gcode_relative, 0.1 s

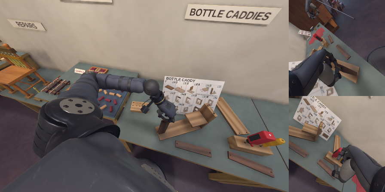R 468 -361 314, 0 1 -100, 88 48 1, 7, tips 18 31 106, 18 63 108, 7 44 74, -10 40 66, -21 39 59. L 365 114 225, -1 0 -100, -23 97 0, 0, tips 18 -35 106, 19 -53 107, 6 -45 62, -10 -43 56, -22 -42 51. Base. Head 40 51. Camera 109 49 726, 48 41 -77, 64 -77 0

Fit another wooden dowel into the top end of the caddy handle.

T2 G91 G1 X-1.0 Y-0.7 Z-1.4 A0.0 B0.0 C0.0 S0.5
